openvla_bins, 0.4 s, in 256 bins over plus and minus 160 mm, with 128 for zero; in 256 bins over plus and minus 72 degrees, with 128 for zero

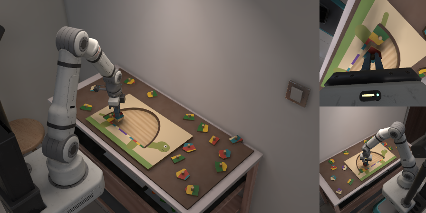R -207 34 1832, 4 77 64, 9 -64 76, 11. Base. Camera 2068, -3 -77 -64

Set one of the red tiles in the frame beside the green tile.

126 130 129 128 127 127 1 128 128 128
